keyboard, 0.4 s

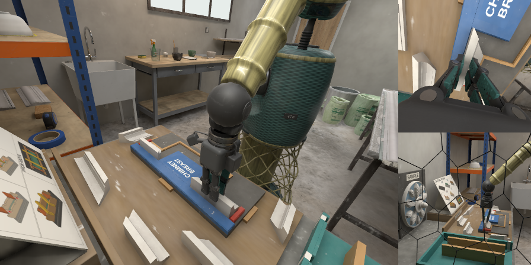R 67 355 338, -1 100 0, 69 1 72, 14. Camera 447, 4 49 87, 100 -8 0

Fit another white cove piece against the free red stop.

> f9 x14
